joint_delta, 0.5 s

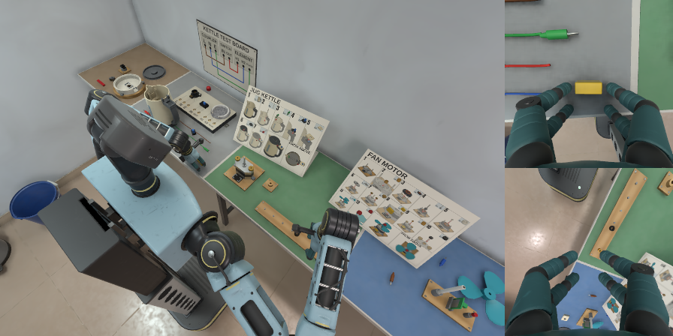R joints 117 111 -96 133 98 -106 -2, 293 -402 271, 6 6 -100, 89 45 8, 29, tips 19 -23 131, 19 23 131, -19 22 131, -19 -23 131. L joints 72 75 -112 132 -135 59 -24, 348 256 21, 23 -2 -97, -7 -100 1, 47, tips 19 31 131, 19 -31 131, -19 -31 131, -19 31 131. Torso joints 686. Base. Camera -11 -386 1020, 43 35 -83, 66 -76 2

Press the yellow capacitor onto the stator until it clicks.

R500499500500500500500501m500500500r500500500 L500500500500501500499469t500478495i500528493m500527493r500473493 B500500500
